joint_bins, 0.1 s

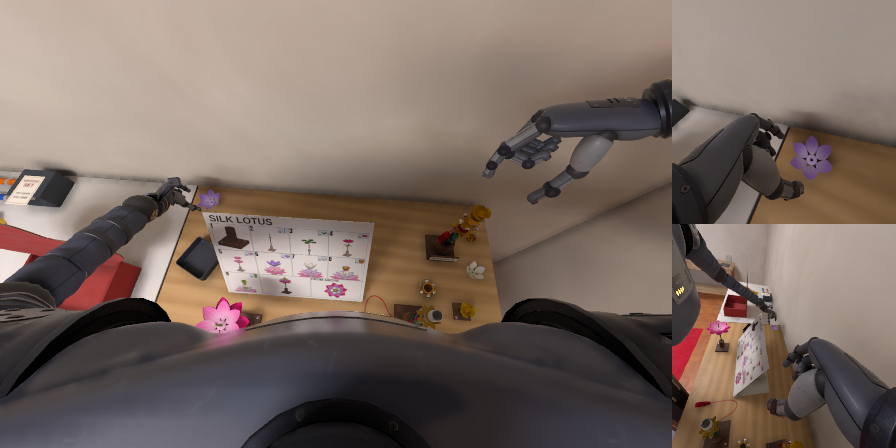R joints 3 67 23 129 120 -89 -6, 309 -254 508, -28 29 -91, 55 83 9, 35, tips 15 12 125, 15 81 126, 6 44 74, -10 40 66, -22 39 59. L joints 14 53 -40 66 36 -20 66, 529 489 74, 20 -28 -94, -81 -59 0, 50, tips 15 -3 124, 15 -91 125, 6 -44 74, -10 -40 66, -21 -39 60. Torso joints 918. Base. Head 0 66. Camera 109 0 806, 41 0 -91, 0 -100 0

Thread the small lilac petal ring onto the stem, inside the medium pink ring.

128 128 128 128 128 128 128 93 128 128 128 128 128 128 128 128 128 128 128 128 128 128 128 132 121 128 122 124 127 127 133 128 128 128 128 128 128 128 128 128 128 128 128 128 128 128 128 128 128 128 128 128
